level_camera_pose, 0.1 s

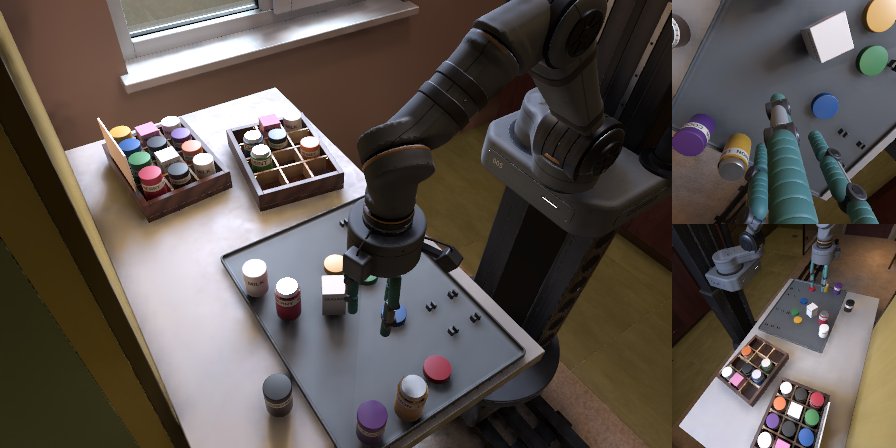R 73 657 459, 0 100 0, -35 0 94, 56. Camera 779, 1 72 70, 100 -2 0
R518664365500600500465500594056

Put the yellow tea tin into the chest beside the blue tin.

R524665353500600499465501594056
